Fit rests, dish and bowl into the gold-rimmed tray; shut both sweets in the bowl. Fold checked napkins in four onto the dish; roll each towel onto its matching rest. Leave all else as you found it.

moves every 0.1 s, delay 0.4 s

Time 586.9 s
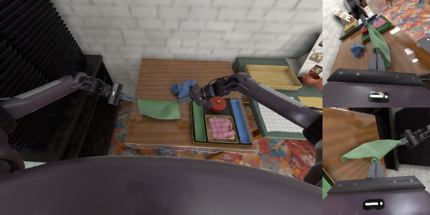C560 R525648342418557504444419518002e614581274 L468647344590544495472549417002e389577280 E503560

R498513487502498497500 L498514487492496500500e503511494
R498513486502498497500 L498514487492496501500e503510494
R498513486502498497500 L497513486493496501500e502510493
R498513486502499497500 L497513485494497501500e502511492
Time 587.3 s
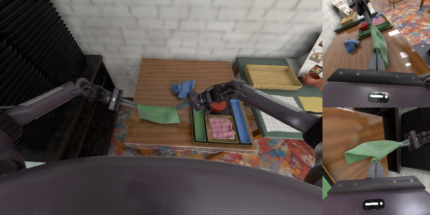C560 R523655337421561504440421512002e614582273 L466654339590544495477536410002e389582277 E503560

R498513486502499497500 L498512485494497501500e503512492
R497513485502498497500 L498512485494497501500e504512492
R498513485502498497500 L498512485494497501500e503511492
R498512485 L498513485494497501500e503510492
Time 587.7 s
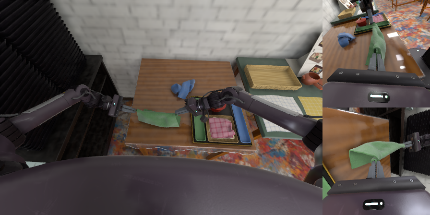C560 R522661331423564503436423508002e614584271 L465661334589544495482525405002e390587273 E503560

R498511485501499498500 L498512485494497501500e503510491
R498511484501499497500 L498511484495497501500e502509490
R498511483 L498510483496498501500e502508489
R498510483500500498500 L498509483496498501500e502508489
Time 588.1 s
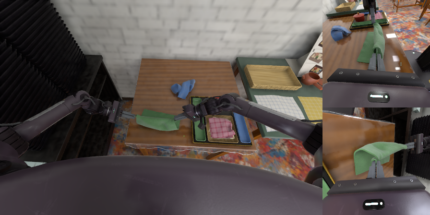C560 R521667325426567503433426505002e614585269 L464666328589545495486516402002e390592268 E503560

R499510483 L498509483496498500500e502507489
R499510483500500498500 L498510483496498500500e502507489
R498510483 L498510483496498501500e501506489
R499509484500500498500 L499509483496498501500e501505489
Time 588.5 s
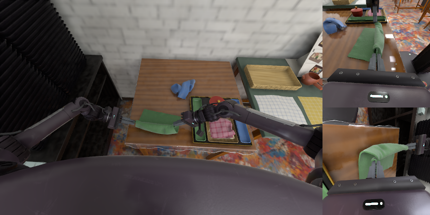C560 R520672318428569503431428504002e615587267 L463672321589546495490509401002e391595263 E503560

R499507486 L499507487497498501500e501504492
R499504491 L500504491498499500500e502503495
R500502495 L500502495
hold
